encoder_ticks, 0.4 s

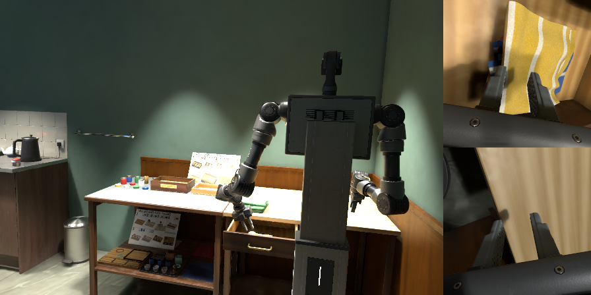R joints -10 7 -23 118 30 -83 -97, 394 -196 906, 38 6 -92, 93 0 38, 34. L joints -13 15 33 76 -79 -42 42, 269 372 759, 18 -42 -89, 0 -90 43, 29. Torso joints 939. Base. Camera -1437 104 1423, 96 25 -12, 26 -97 3
1929,2131,1783,3387,2388,1108,949,34,1905,2220,2423,2907,1154,1566,2526,29,939,0,0,2048

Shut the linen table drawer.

1930,2131,1783,3386,2388,1108,949,34,1900,2229,2417,2921,1143,1572,2549,29,939,0,0,2048
